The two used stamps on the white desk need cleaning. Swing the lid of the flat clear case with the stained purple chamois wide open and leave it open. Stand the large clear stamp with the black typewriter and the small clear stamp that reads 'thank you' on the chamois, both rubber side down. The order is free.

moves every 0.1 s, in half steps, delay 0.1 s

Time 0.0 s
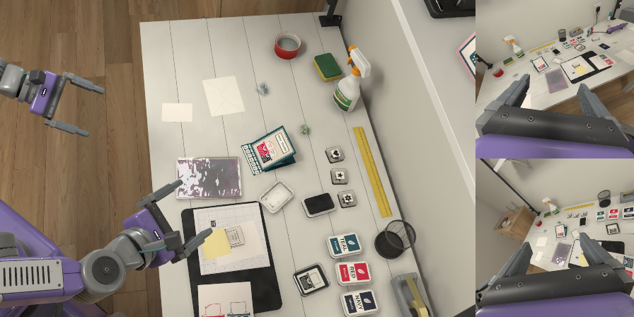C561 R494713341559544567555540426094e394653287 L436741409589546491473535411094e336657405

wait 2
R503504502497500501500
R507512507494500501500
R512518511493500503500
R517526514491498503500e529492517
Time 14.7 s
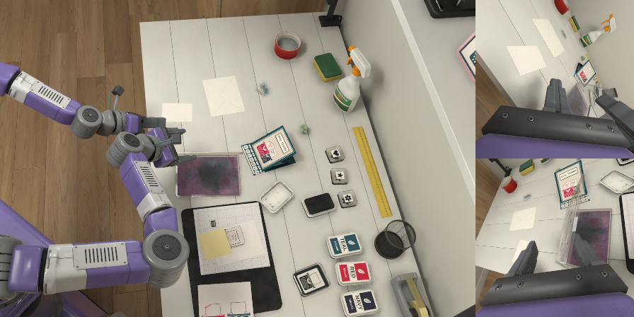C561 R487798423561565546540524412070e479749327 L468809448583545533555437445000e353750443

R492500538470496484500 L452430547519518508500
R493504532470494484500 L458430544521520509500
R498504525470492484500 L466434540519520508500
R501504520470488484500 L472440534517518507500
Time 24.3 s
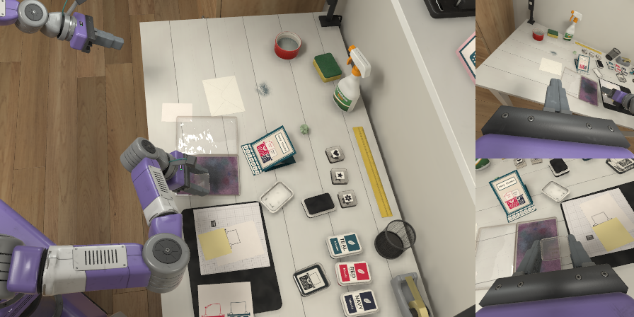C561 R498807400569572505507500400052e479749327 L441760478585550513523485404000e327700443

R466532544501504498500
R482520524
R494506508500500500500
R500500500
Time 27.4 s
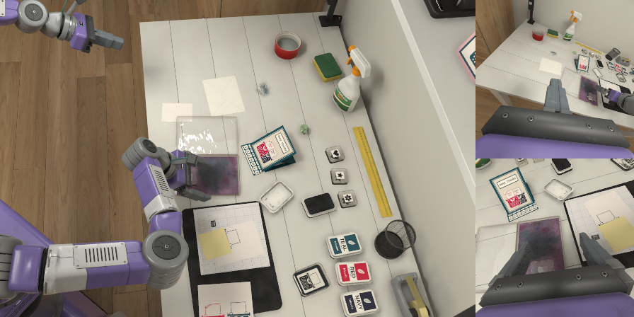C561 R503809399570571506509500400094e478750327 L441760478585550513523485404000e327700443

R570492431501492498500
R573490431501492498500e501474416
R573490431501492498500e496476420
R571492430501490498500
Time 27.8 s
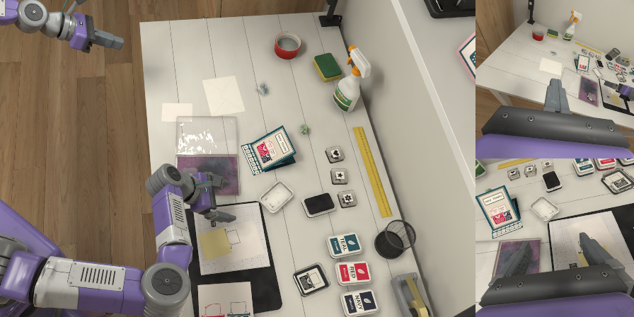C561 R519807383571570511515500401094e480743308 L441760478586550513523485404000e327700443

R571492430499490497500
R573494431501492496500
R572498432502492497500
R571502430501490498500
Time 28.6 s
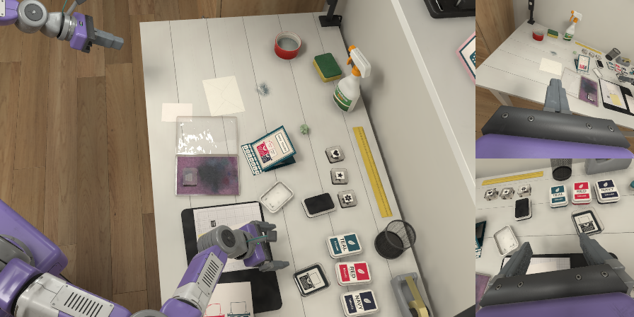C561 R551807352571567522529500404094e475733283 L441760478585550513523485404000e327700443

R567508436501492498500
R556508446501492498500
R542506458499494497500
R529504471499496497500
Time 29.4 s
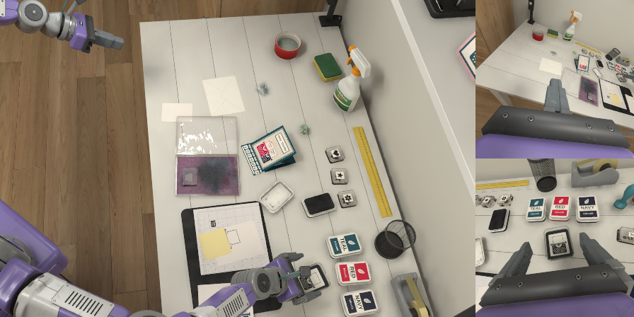C561 R568810335570566527536500407094e475732282 L441760478585550513523485404000e327700443

hold
R518518505
R537536510
R534544511
R521544504
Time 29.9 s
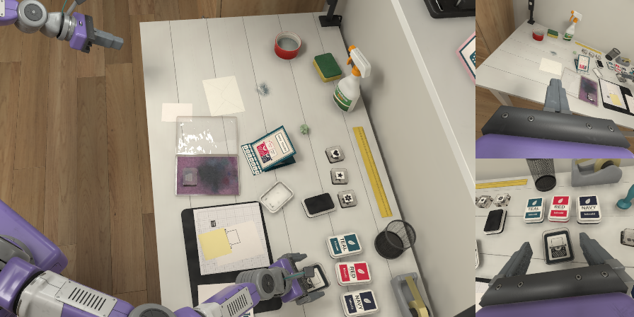C561 R572814336570566527536500407094e477735287 L441760478585550513523485404000e327700443

R509538501
R502528501
R500516500
hold
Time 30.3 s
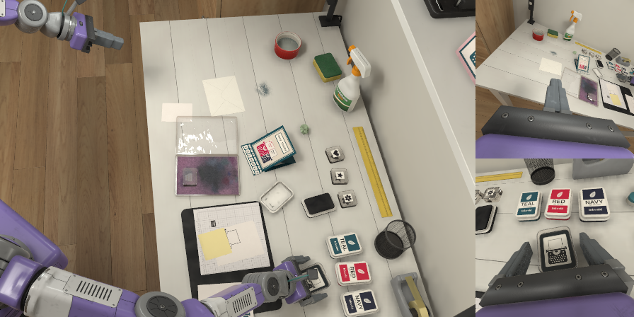C561 R575822337570566527536500407094e478742293 L441760478585550513523485404000e327700443

hold
hold
R500500500500500500467
hold
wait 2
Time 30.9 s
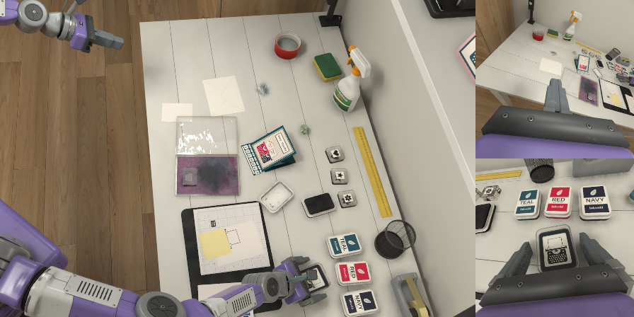C561 R575823337570566527536500407094e478742293 L441760478585550513523485404000e327700443

hold
hold
hold
hold
R494470508
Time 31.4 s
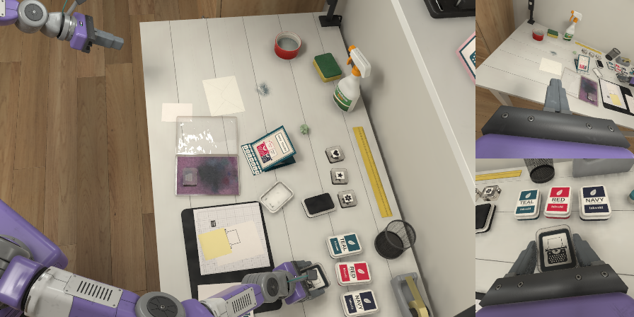C561 R575823337570566527536500407069e478742293 L441760478585550513523485404000e327700443

R485440519500502500500
R471426533500506500500
R457434550500508500500
R448458564500508500500
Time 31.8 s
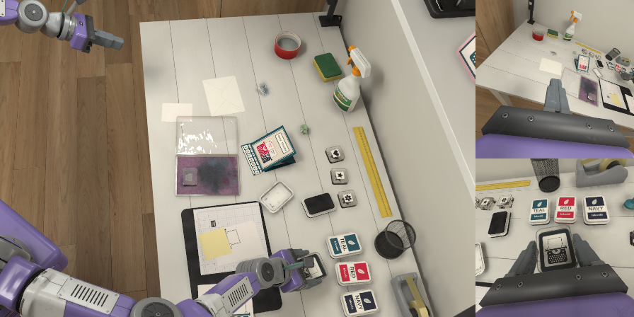C561 R570810343571566525533500406069e477735289 L441760478586550513523485404000e327700443

R441482574500510500500
R438494579502512501500
R437498580502512501500
R435500579500510500500
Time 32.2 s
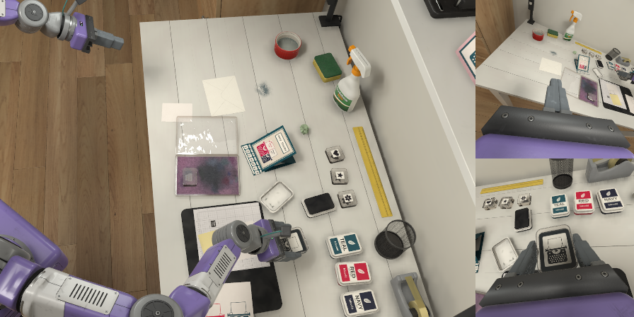C561 R556806359573566519525500403069e478734290 L441760478585550513523485404000e327700443

R435500579500510500500e509526544
R436500578500512500500
R436500578500512500500
R435500579498512499500
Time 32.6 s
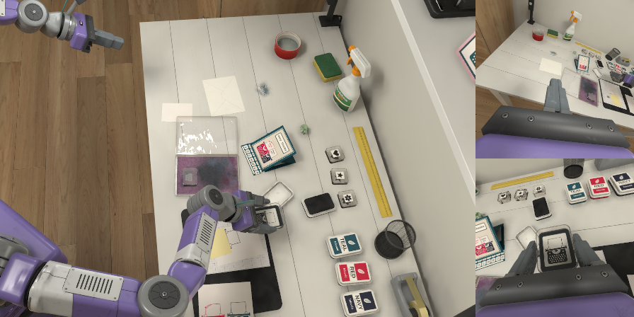C561 R542806376574566513517500401069e480739300 L441760478585550513523485404000e327700443

R435500579500512500500
R436502578500512500500
R437504576500510500500
R434514576500508500500
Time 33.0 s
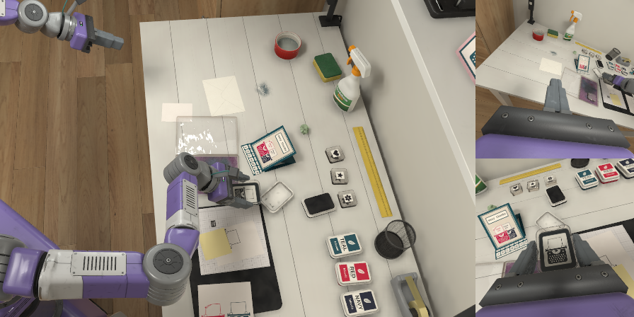C561 R528807394575566506508500400069e481743317 L441760478585550513523485404000e327700443

R438522574500506500500
R447526565500504500500e478534572
R457526550e478532558
R474516528500502500500
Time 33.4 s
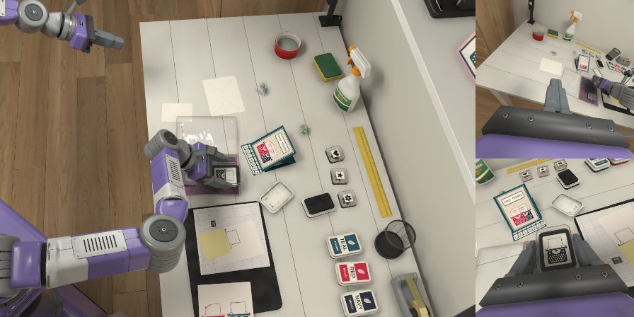C561 R515812409575566503504500400069e477749335 L441760478585550513523485404000e327700443

hold
R500500500
hold
R500502500
R500516500
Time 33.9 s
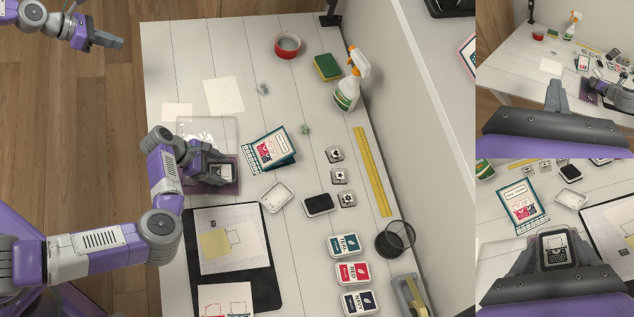C561 R513813412575566502503500400069e475751339 L441760478585550513523485404000e327700443

R500530500
R500532500
R500526500
R499520502
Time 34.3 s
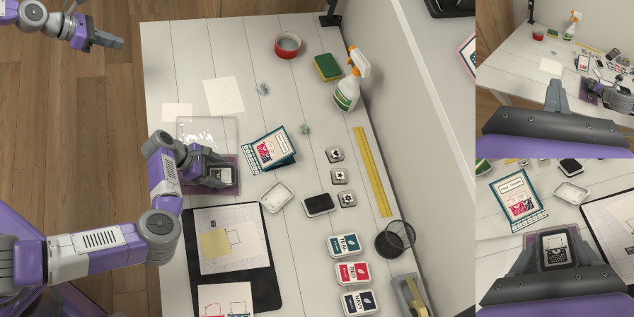C561 R513819411575566502503500400069e474754340 L441760478585550513523485404000e327700443

R500516500
R500508500
hold
hold
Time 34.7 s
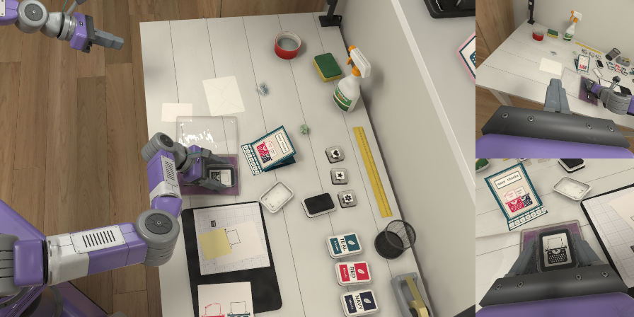C561 R513822412575566502503500400069e473756341 L441760478585550513523485404000e327700443

R500502500500500500512
hold
hold
hold
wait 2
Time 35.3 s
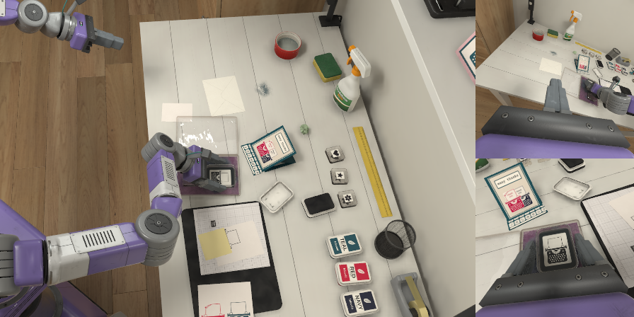C561 R513822412576566502503500400076e473756341 L441760478585550513523485404000e327700443

hold
hold
R498468499
R494436498500498500500
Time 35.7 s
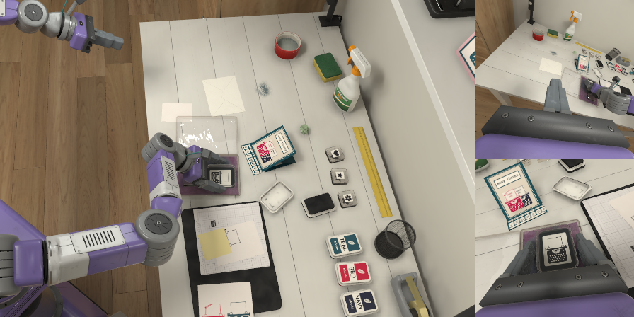C561 R513822412575566502503500400081e473756341 L441760478585550513523485404000e327700443

R479424491500492500500
R462426484500486500500
R451432479500482500500
R445438478500482500500
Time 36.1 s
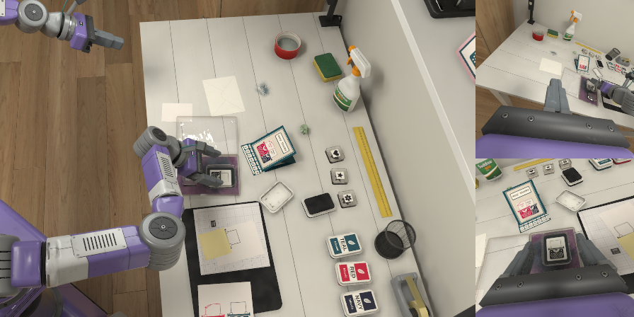C561 R508807410575565507509500400081e477747335 L441760478586550513523485404000e327700443

R447444479500482500500e512472465
R453454481500484500500
R473474487
R492492497497498501500
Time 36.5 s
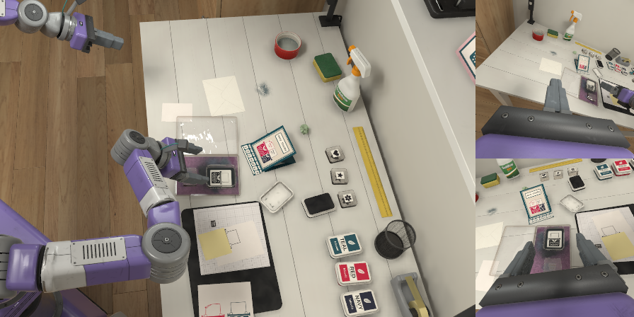C561 R496794405574565518523501403081e480740327 L441760478586550513523485404000e327700443

hold
R502502501500500500500
hold
hold
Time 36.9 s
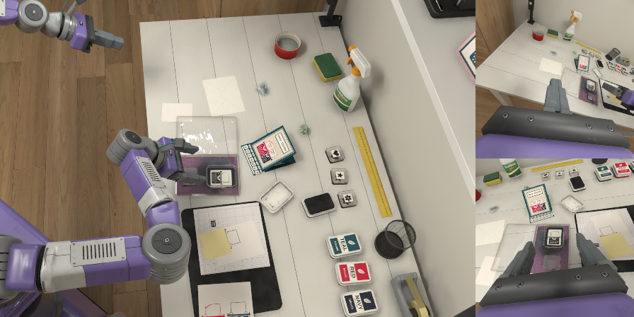C561 R496793405573566518524500403081e481739327 L441760478585550513523485404000e327700443

hold
hold
hold
hold
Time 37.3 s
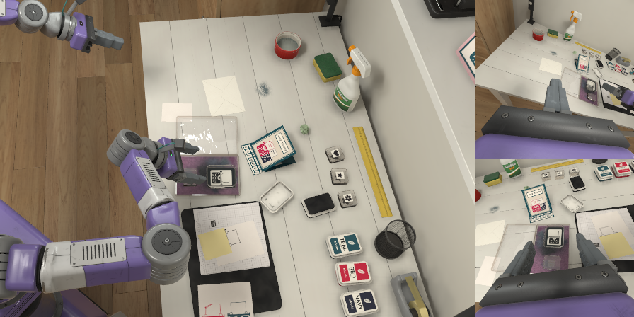C561 R496793405573566518524500403081e481739327 L441760478585550513523485404000e327700443

hold
hold
hold
hold
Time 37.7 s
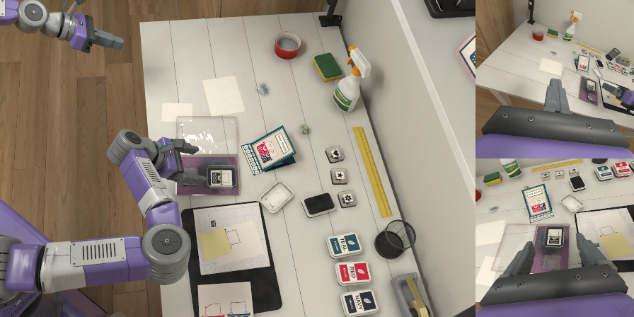C561 R496793405573566518524500403081e481739327 L441760478585550513523485404000e327700443

L500500500501500498540
L500500500501500498540
L500500500500500500540
L500500500500500500540
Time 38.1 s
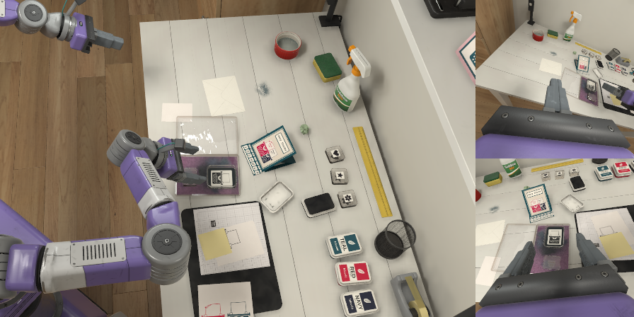C561 R496793405573566518524500403081e481739327 L441760478586550513523485404000e327701443

L500500500500500500540
L500500500500500500540
L500500500500500500540
L500500500500500500540
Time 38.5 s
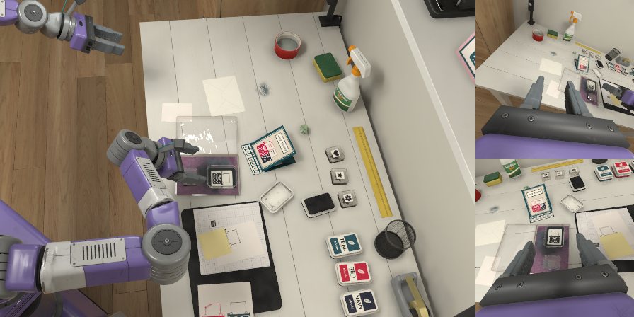C561 R496793405573566518524500403081e481739327 L441760478586550513523485404042e327701443

L500500500500500500530
hold
hold
hold
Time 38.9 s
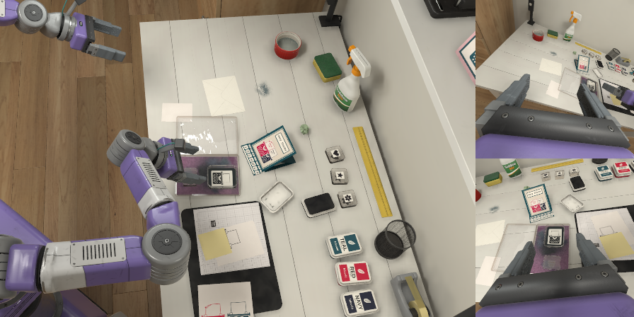C561 R496793405573566518524500403081e481739327 L441760478586550513523485404094e327701443

hold
hold
hold
hold
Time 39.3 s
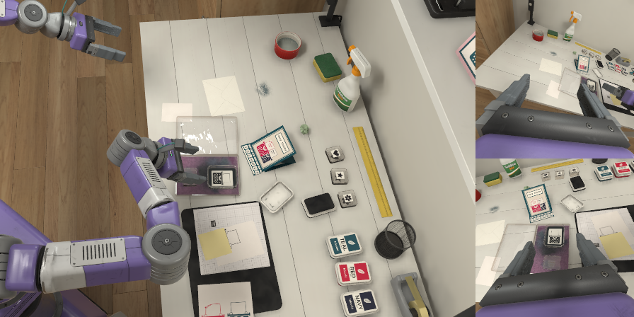C561 R496793405573566518524500403081e481739327 L441760478586550513523485404094e327701443

hold
hold
hold
hold
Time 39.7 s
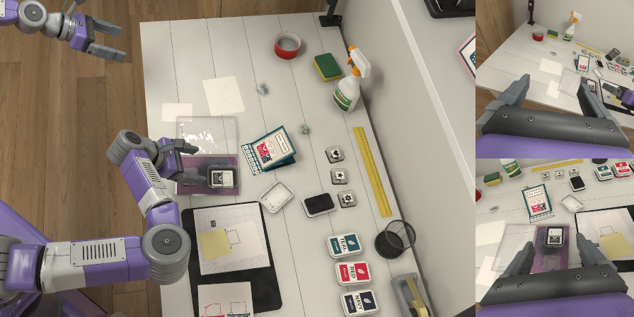C561 R496793405573566518524500403081e481739327 L441760478586550513523485404094e327701443

hold
hold
hold
hold
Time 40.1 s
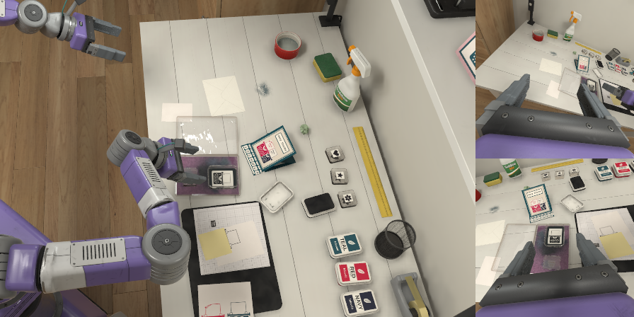C561 R496793405573566518524500403081e481739327 L441760478586550513523485404094e327701443

hold
hold
hold
hold
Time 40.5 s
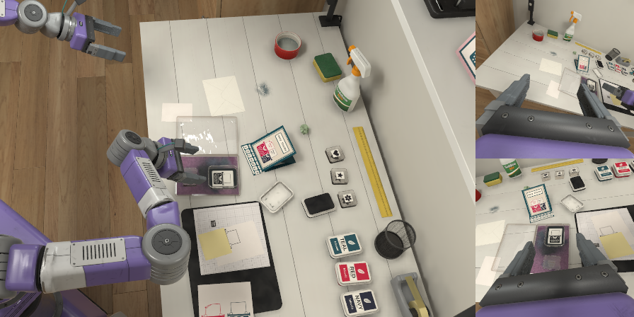C561 R496793405573566518524500403081e481739327 L441760478586550513523485404094e327701443

hold
hold
hold
hold
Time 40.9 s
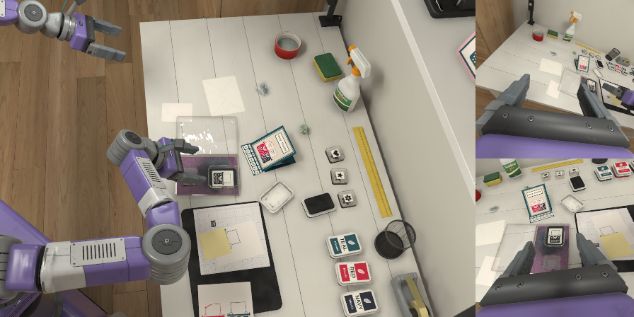C561 R496793405573566518524500403081e481739327 L441760478586550513523485404094e327701443

done
